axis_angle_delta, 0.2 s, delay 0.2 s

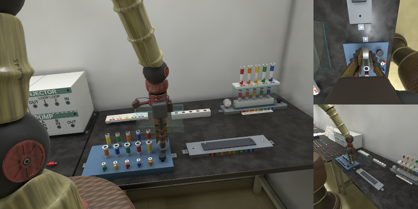R 361 -356 879, 0 0 -100, -96 29 0, 19. Base. Camera -278 -142 1352, 86 -28 -43, -35 -93 -9

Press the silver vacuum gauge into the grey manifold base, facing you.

position: -0.1 -0.4 2.4; rotation: -0.36 0.14 0.92 0.2; gripper: 0.9
base: 0.0 0.0 0.0
